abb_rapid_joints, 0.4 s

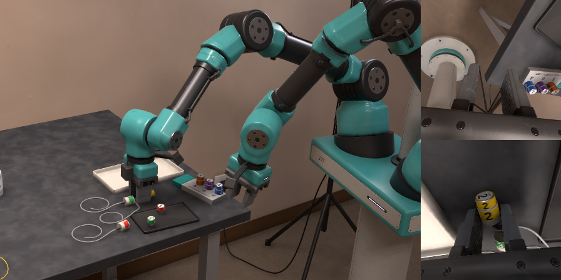R joints -15 65 71 -25 51 23, 760 -64 14, 1 0 -100, -16 99 0, 27. L joints -13 37 120 -28 22 -114, 569 131 82, 10 -19 -98, 46 -86 22, 32. Camera 1223 1405 875, -37 -83 -41, -92 38 5
T_ROB_R: MoveAbsJ [-15.2,64.8,71.5,-25.1,51.4,22.8], vmax, fine, tool0;
T_ROB_R: g_MoveTo 27.0;
T_ROB_L: MoveAbsJ [-13.2,37.0,119.6,-28.2,22.0,-113.7], vmax, fine, tool0;
T_ROB_L: g_MoveTo 32.2;

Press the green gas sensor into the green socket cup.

T_ROB_R: MoveAbsJ [-15.1,64.7,71.6,-25.1,51.3,22.9], vmax, fine, tool0;
T_ROB_R: g_MoveTo 31.9;
T_ROB_L: MoveAbsJ [-13.2,37.0,119.6,-28.1,22.0,-113.7], vmax, fine, tool0;
